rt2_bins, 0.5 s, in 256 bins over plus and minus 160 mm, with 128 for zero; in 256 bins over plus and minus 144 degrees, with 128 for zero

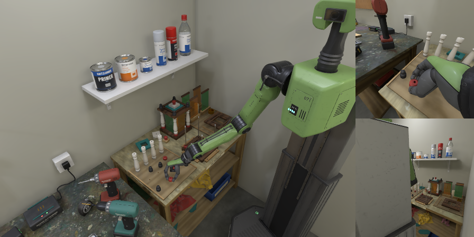R 523 -350 70, 39 28 -87, 59 -81 0, 19, tips 16 30 124, 24 63 125, 6 65 126, -10 38 58. Base. Camera 804 411 1067, -34 -74 -58, -89 45 -5

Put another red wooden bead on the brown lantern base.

0 124 104 135 126 126 128 244 128 128 128 128 128 128 128 129 128 128 128 128 128 128 128
